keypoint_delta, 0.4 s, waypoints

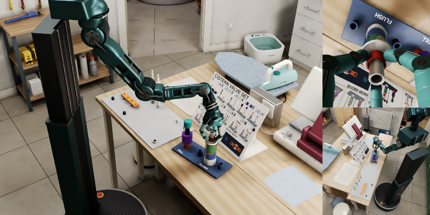R 223 1259 1526, 0 100 0, -63 0 77, 28, tips 0 -22 152, 19 11 153, -20 11 152. Base. Camera 1431, -1 58 81, 100 1 0

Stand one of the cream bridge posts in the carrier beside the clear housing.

R500501500507499492494499508t500495500i505503500m496502500 B500500500
